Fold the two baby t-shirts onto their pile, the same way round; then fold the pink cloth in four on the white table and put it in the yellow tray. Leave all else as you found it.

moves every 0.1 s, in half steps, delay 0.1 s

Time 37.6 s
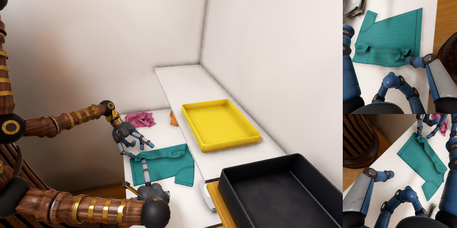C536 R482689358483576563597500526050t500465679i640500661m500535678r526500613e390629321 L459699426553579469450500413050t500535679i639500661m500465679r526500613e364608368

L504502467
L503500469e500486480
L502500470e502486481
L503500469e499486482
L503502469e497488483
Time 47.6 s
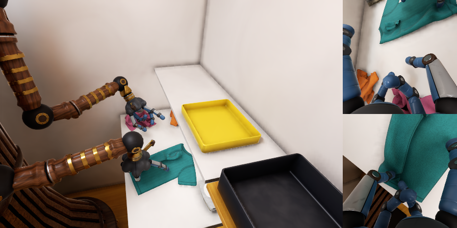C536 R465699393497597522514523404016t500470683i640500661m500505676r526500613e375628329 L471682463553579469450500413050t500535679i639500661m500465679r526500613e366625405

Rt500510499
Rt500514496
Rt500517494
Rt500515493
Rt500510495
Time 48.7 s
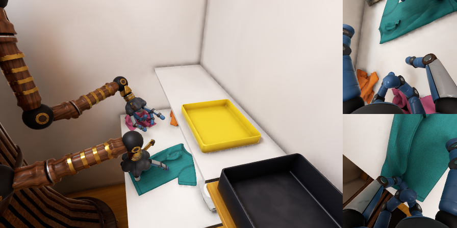C536 R465698393497597522514523404000t500493677i640500661m500508678r526500613e375628329 L471682463553579469450500413050t500535679i639500661m500465679r526500613e366625405

R500468496
R500466491502498501500
R505470480504496502500
R509478471508492501500
R510484467510490502500
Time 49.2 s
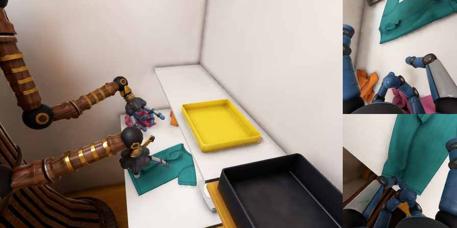C536 R466690390496597524516525404000t500493677i640500661m500508678r526500613e374628329 L471682463554579469450500413050t500535679i639500661m500465679r526500613e366625405

R509488465510490502500
R509492469508492501500
R507496475507492503500
R505498478505494502500
R503498484504496502500
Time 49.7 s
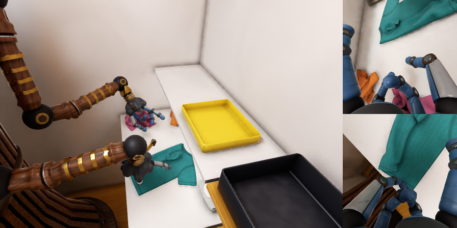C536 R469687382492594532524533409000t500493677i640500661m500508678r526500613e375628328 L471682463554579469450500413050t500535679i639500661m500465679r526500613e366625405

hold
hold
hold
hold
Rt500490502m500506501
hold
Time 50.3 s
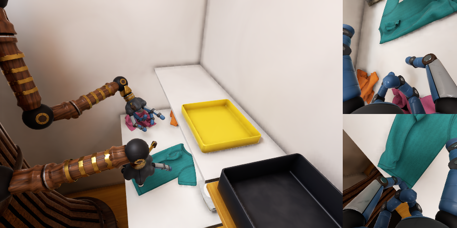C536 R469687381491594533525534409000t500493677i640500661m500508678r526500613e376628328 L471682463553579469450500413050t500535679i639500661m500465679r526500613e366625405

Rt500490502
Rt500490502m500506501
Rt500490501m500506500
Rt500490501m500506500
Rt500490501m500506500
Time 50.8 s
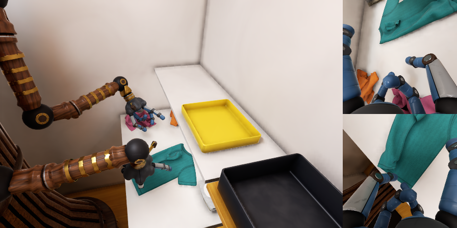C536 R469687381491594533525534409023t500475680i640500661m500517678r526500613e376628328 L471682463553579469450500413050t500535679i639500661m500465679r526500613e366625405

Rt500490500m500506500
Rm500506500
Rt500498498m500506500
Rt500503498m500506500
Rt500504497m500506500
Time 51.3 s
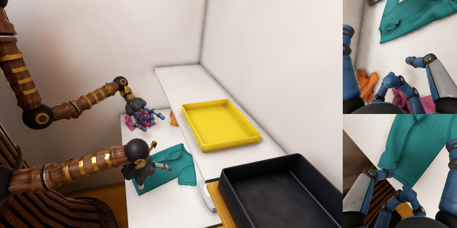C536 R469687381491594533525534409042t500465679i640500661m500526678r526500613e376628328 L471682463553579469450500413050t500535679i639500661m500465679r526500613e366625405

Rt500490500m500494500
Rm500494500
hold
Rm500494500
Rm500494500
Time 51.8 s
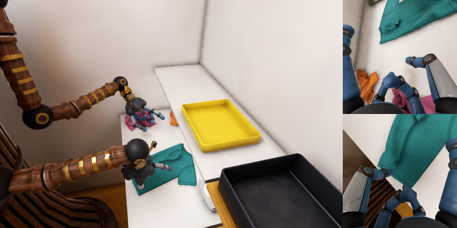C536 R469687381491594533525534409048t500456679i640500661m500523678r526500613e376628328 L471682463553579469450500413050t500535679i639500661m500465679r526500613e366625405

Rm500494500
Rm500494500
Rm500494500
Rm500494499
Rm500497500
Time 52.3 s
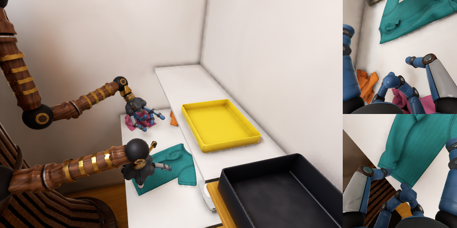C536 R469687381491594533525534409040t500455679i640500661m500515679r526500613e376628328 L471682463553579469450500413050t500535679i639500661m500465679r526500613e366625405

hold
hold
Lt500510500m500506501
hold
hold
Lm500506501
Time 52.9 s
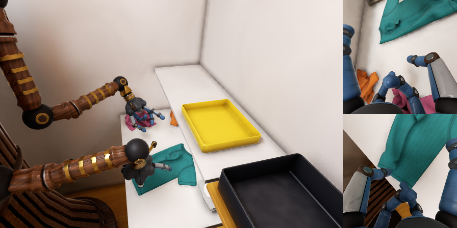C536 R469687381491594533524534409037t500455679i640500661m500512679r526500613e376628328 L471682463553579469450500413055t500544679i639500661m500470680r526500613e366625405

Lm500506500
Lm500506500
Lm500506500
Lm500506500
Lm500506500
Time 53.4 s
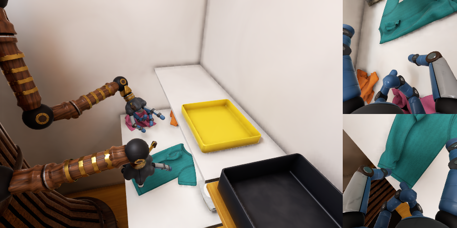C536 R469687381491594533525534409037t500455679i640500661m500512679r526500613e376628328 L471682463553579469450500413049t500545679i639500661m500477680r526500613e366625405

Lm500506500
Lm500507499
Lm500506498
R499500497
R500500496501496498500 L501500494
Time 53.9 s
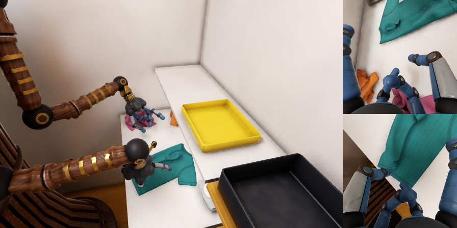C536 R469687381491594533525534409037t500455679i640500661m500512679r526500613e376628328 L471682463553579469450500413039t500545679i639500661m500487679r526500613e366625405

R503500493500490496500 L504500486
R505498489499486493500 L510500478501498498500
R505498485500482491500 L513500471499496497500
R506500481500476489500 L516502464499496497500
R507502479501472487500 L521504459499494497500e509488465
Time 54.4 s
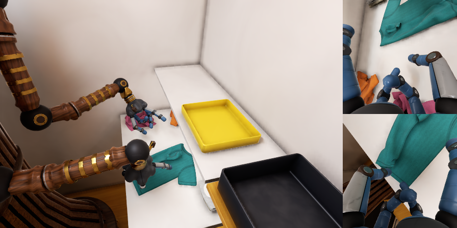C536 R470688378493595532538532413037t500455679i640500661m500512679r526500613e376628327 L473682458555578470452500412038t500545679i639500661m500487679r526500613e366623400

R506502481502472486500 L522504455e510486463
R506502481502472486500 L524502456500496500500
R507502484503470484500 L526504457500494500500
R507502485505470485500 L525504459499494497500
R505502489505472485500 L526504457499496497500
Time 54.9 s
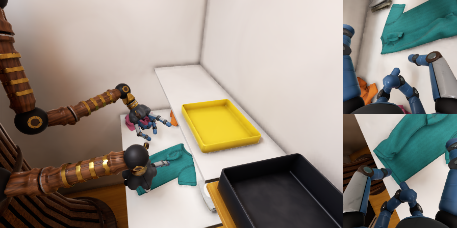C536 R473688374496595532562528427037t500455679i640500661m500512679r526500613e374628326 L480683447557577472456500410038t500545679i639500661m500487679r526500613e368620392

R507502490507474485500e493500506 L528504458501496498500e510488472
R503502493507472484500 L530504459500494500500
R503502493509472484500 L529502460500494500500
R504502495511474485500 L530502463
R505502494511474485500 L532502462501496498500
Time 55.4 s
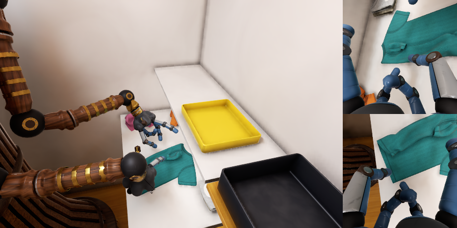C536 R475689371500592538583521448037t500455679i640500661m500512679r526500613e372627327 L488685436559577474460499408038t500545679i639500661m500487679r526500613e370617385

R502504495511474485500 L533504465501494498500
R504506495513474486500 L533504465500494500500
R504506495515474487500 L536504464500496500500e523484484
R506504496515474487500 L536504464501496498500e523484482
R506504496514474489500 L536504464501496498500
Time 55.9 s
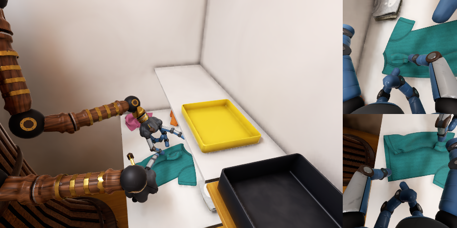C536 R476691370501587549595514473037t500455679i640500661m500512679r526500613e372627326 L498686426560577476463499407038t500545679i639500661m500487679r526500613e374614381

R503506497516474490500 L537504462500496500500
R503506499517472492500 L537506462500496500500
R505506498514472493500 L537508462500496500500
R504506500514472493500 L538508460501496498500
R504508502515472496500 L538508460501496498500
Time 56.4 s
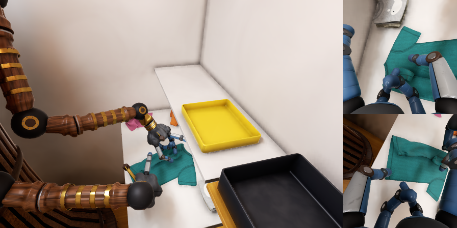C536 R478692370495579561600507500037t500455679i640500661m500512679r526500613e378628323 L509689415560577478467499406038t500545679i639500661m500487679r526500613e381610377

R505508504514470498500 L539510456
R503510508512470499500 L540516455500498500500
R501512513512470499500 L543520454500496500500
R500512515511470500500 L541520453
R501510513509474500500 L536518459501498498500
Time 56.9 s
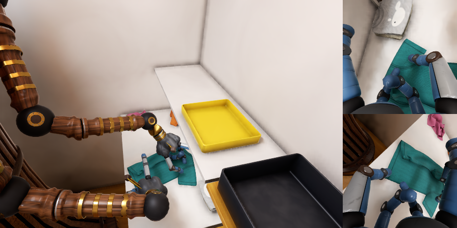C536 R479695372479571567596502529037t500455679i640500661m500512679r526500613e391629320 L522693403561577480469500405038t500545679i639500661m500487679r526500613e389605375

R501510513506478501500 L529516465501498498500
R500506511504484500500 L520512474
R499504508503488499500 L513508482500498500500
L506502492
hold
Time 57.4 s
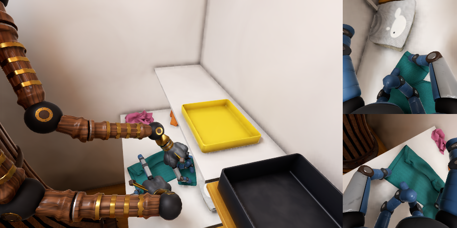C536 R479698375465567566588500547037t500455679i640500661m500512679r526500613e402629319 L530698394561577482471500404038t500545679i639500661m500487679r526500613e397601375

R498498499500500500500
L496498500
hold
R499500502 L497500501
R499502502 L497502501
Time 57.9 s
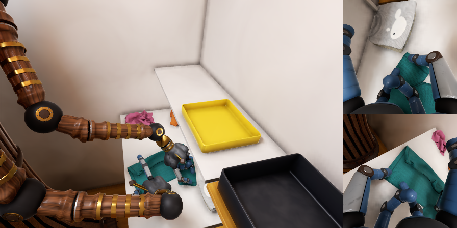C536 R479698374465567566588500547037t500455679i640500661m500512679r526500613e402629319 L530698394561577482471500404038t500545679i639500661m500487679r526500613e397601375

R497504501 L497504501
R498504499 L497506501
R498506499 L497506501
R498508499 L497508501
R498508499 L497508501
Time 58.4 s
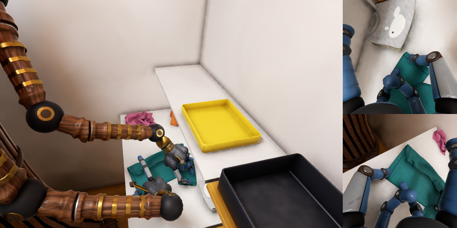C536 R479700374465567566588500547037t500455679i640500661m500512679r526500613e403629319 L530700394561577482471500404038t500545679i639500661m500487679r526500613e397601376

R500506500 L497506501
R500504500 L497502501
R498504499 L497502501
hold
hold
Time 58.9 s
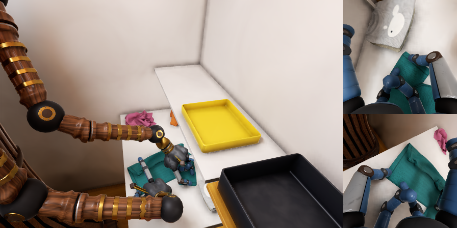C536 R480701374465567566588500547037t500456679i640500661m500512679r526500613e403628319 L530701394561577481471500404037t500545679i639500661m501488679r526500613e397602377

Lt500490501m499507497
Lt500491502
Lt500490501
L498504504t500490500
Lt500490500
Lt500490500
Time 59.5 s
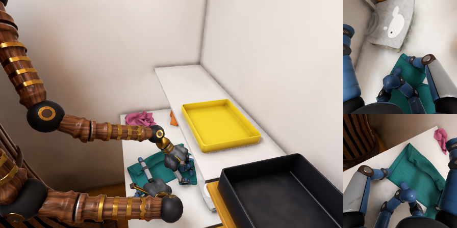C536 R479701374465567566588500547037t500456679i640500661m501512679r526500613e403628319 L530701393561577481471499404019t500532681i639500661m500494676r526500613e398602377

Lt500490499
Lt500492501
hold
Lt500497501
hold
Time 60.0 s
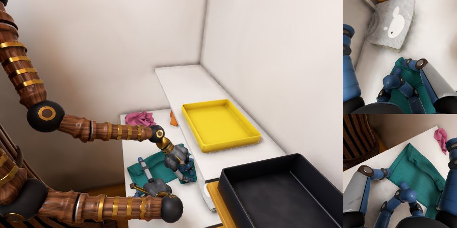C536 R479701374465567566588500547037t500456679i640500661m501512679r526500613e403628319 L530700393561576481471499404007t500521682i639500661m500494676r526500613e397602377

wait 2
Rt500508502m499493497
hold
Rt500508502
Rt500509501
Rt500509501
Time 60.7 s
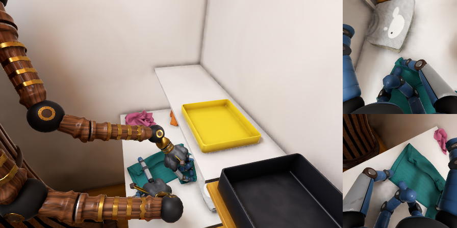C536 R479701374465567566588500547023t500463681i640500661m500506676r526500613e404628319 L530700393562576481471499404006t500520682i639500661m500494676r526500613e398602377

Rt500510500
Rt500510499
Rt500508500
Rt500506501
Rt500512498
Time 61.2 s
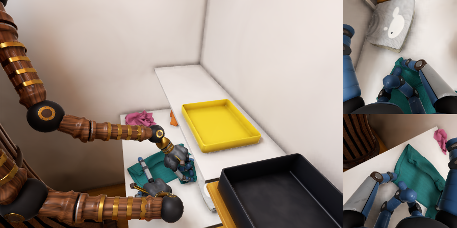C536 R479701374464567566588501547009t500477682i640500661m500506676r526500613e404628319 L530700393562576481471499404006t500520682i639500661m500494676r526500613e398602377

Rt500517493
Rt500519491
hold
Rt500509495
Rt500506496
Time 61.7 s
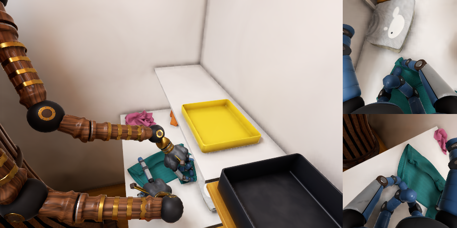C536 R479701374465567566588500547000t500492678i640500661m499510678r526500613e404628319 L530700393562576480471499404006t500520682i639500661m500494676r526500613e398602377

hold
hold
Rt500503498
R498498504498500499500 L498504505
R497492503496500498500 L498500505
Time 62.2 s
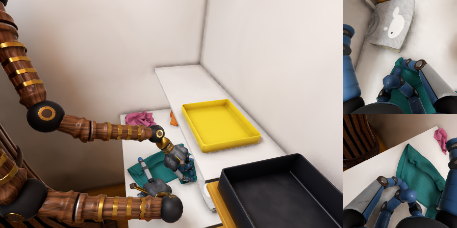C536 R479701374465567566588500547000t500495676i640500661m500509678r526500613e403629319 L530700393561576481471499404006t500520682i639500661m500494676r526500613e397602377

R496488505493500497500 L496492505t500498500
R495484506490500493500 L495484506t500497500
R492482507488500492500 L492474507498500499500
R489482510486500492500 L489470510495500502500
R489482515484500491500 L486470516491500505500
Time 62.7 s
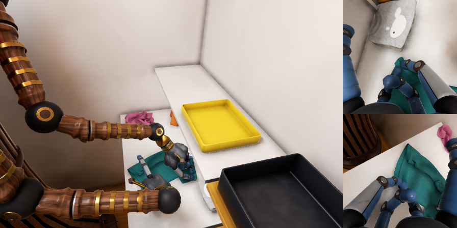C536 R479698375468574560588500547000t500494676i640500661m500510678r526500613e398629320 L529697395561576480471499404003t500517682i639500661m500494676r526500613e396601374

R490484517482500492500 L488474523491500505500
R488488517482500492500 L487478525489500504500
R488488517483500490500 L487480525489500506500
R487490518481500489500 L486482527489500506500
R487492518481500489500 L485482528491502505500
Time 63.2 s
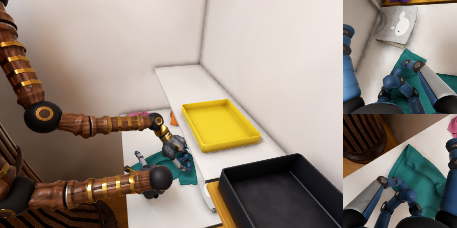C536 R477695378475584548588500547000t500494676i640500661m500510678r526500613e393629321 L526691400558577474472489405003t500517682i639500661m500494676r526500613e397600374

R487492518483500490500 L482484529491502505500
R487492518483500490500 L483486532491500505500
R487494518484498491500 L485490528491500505500e507510523
R489496515485500493500 L488494523494500504500e496522533
R490496513487500494500 L490496522497500503500e474546554
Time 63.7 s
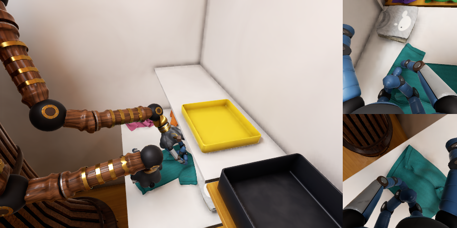C536 R474694383483593532588500547000t500494676i640500661m500510678r526500613e389629322 L522687408554577467472480406003t500517682i639500661m500494676r526500613e398603379

R490496513488500492500 L490496513495500502500e462556564
R489498515484500491500 L489500506495502502500e477536542
R489498515484500491500 Le495510515
R494498508
L498500499
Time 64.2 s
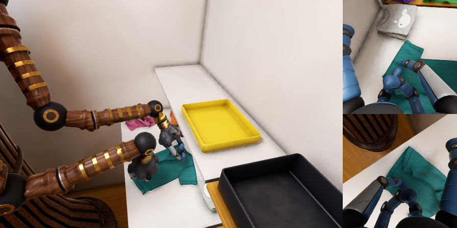C536 R472693386490598519588500547000t500494676i640500661m500510678r526500613e387629323 L520687410552578465472477407003t500517682i639500661m500494676r526500613e393610388

hold
hold
R500500496504500502500 L490498502503500499500
R501500492509500504500 L483496503503500497500
R506500487514500508500 L477494503506500496500
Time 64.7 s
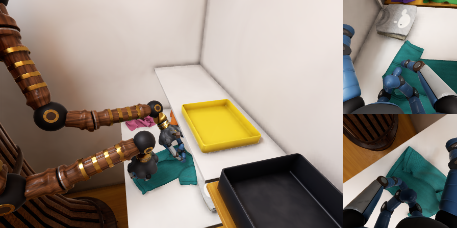C536 R472694385489597521588500547000t500494676i640500661m500510678r526500613e387629322 L519687410552578465472478407003t500517682i639500661m500494676r526500613e391611387

R510500483517500510500 L472492503506500496500
R514502478523500512500 L463492503509498495500
R513502475527500514500 L459492503511498494500
R514502473528500515500 L456490504511500494500
R516502474528500515500 L456488504510500493500
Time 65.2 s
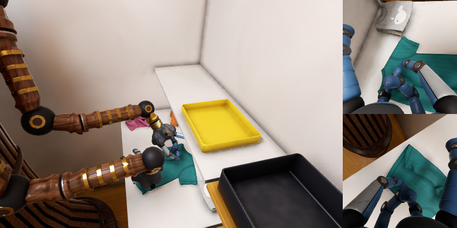C536 R476694380479589540588500547000t500494676i640500661m500510678r526500613e391629321 L511685411557578472472487405003t500517682i639500661m500494676r526500613e376616385

R518504475528500515500 L455490506510500493500
R516504474528500517500 L456490504511500494500
R514502478525500513500 L463492505511500496500
R511500481519500511500 L468494503508500497500
R506500487514500508500 L477494503505500498500
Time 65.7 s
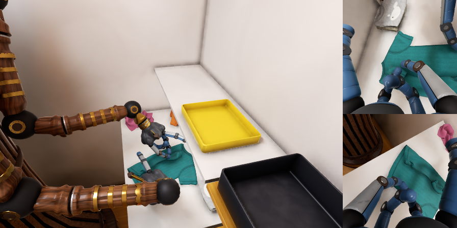C536 R480695374467572561588500547000t500494676i640500661m500510678r526500613e401629319 L500682413561577480471498404003t500517682i639500661m500494676r526500613e362617382

R504500491511500505500 L481496503503500499500
L488498501503500499500
hold
R497498501500500500500
hold
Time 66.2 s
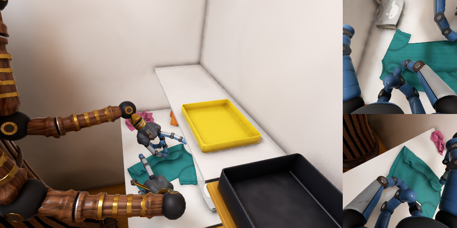C536 R481694373465567565588500547000t500494676i640500661m500510678r526500613e403629319 L497682413562576482471501404003t500517682i639500661m500494676r526500613e359617381

Le501504512
Le491514529
Le484522545
Le483524552
Le484522554
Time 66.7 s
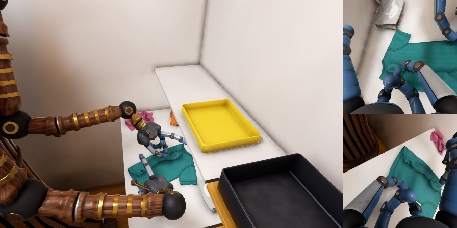C536 R481694373465567566588500547000t500494676i640500661m500510678r526500613e403628319 L497682413562577482472501404003t500517682i639500661m500494676r526500613e356621389

Le486522555
Le488520556
Le489518554
Le491514553
Le494514552
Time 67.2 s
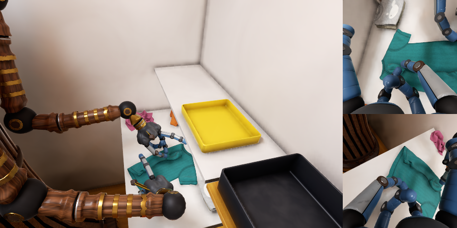C536 R481694373465567566588500547000t500494676i640500661m500510678r526500613e403628319 L497682413562576482472501404003t500517682i639500661m500494676r526500613e352626402

Le495512550
Le497510547
Le498508543
Le500506539
L499498502e501506536
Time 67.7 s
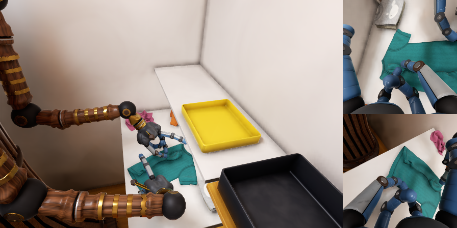C536 R481694373465567566588500547000t500494676i640500661m500510678r526500613e403628319 L497682413562576482472501404003t500517682i639500661m500494676r526500613e350628413

Le503504532
Le502504529
hold
Le503502523
hold
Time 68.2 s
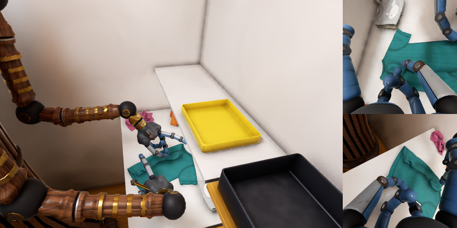C536 R481694373465567565588500547000t500494676i640500661m500510678r526500613e403628319 L497682413562576482472501404003t500517682i639500661m500494676r526500613e349629419

hold
hold
L497498501
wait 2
Rt500490503m500506501
hold
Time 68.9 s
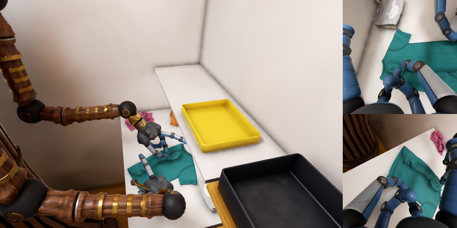C536 R481694373465567565588500547000t500494676i640500661m500510678r526500613e403628319 L497682413562576482471501404003t500517682i639500661m500494676r526500613e349629420

Rt500490502
Rt500490502m500506501
Rt500490502m500506501
Rt500490501m500506500
Rt500490501m500506500
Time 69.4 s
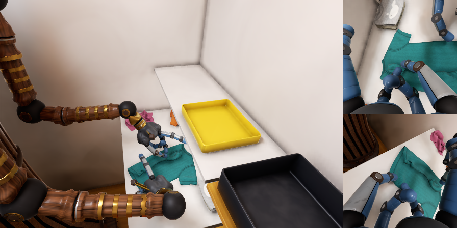C536 R481694373465567565588500547026t500475680i640500661m500520680r526500613e403628319 L497682413562576482471501404003t500517682i639500661m500494676r526500613e349629420

Rt500490501m500506500
Rt500492500m500506500
Rt500496499m500506500
Rt500500498m500506500
Rt500503498m500506500
